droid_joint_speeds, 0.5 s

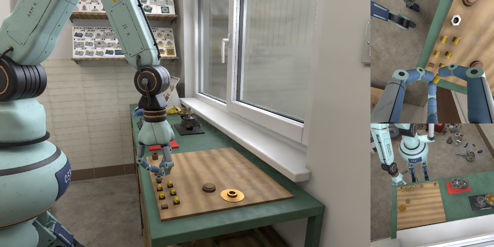R joints 23 24 127 8 21 -22, 336 -152 106, 1 0 -100, 99 -15 1, 16, tips 0 -6 132, 19 11 133, -18 10 133. Torso joints 280. Base. Camera 257 -753 403, 25 93 -26, 97 -26 -2

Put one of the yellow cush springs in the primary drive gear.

[-0.65, -0.30, 0.09, -0.21, 0.18, 0.73, 1.00, 0.000, 0.001, -0.006, -0.012, -0.006, -0.008, 0.014, -0.007, -0.008, 0.000, 0.000, 0.000, 0.000]
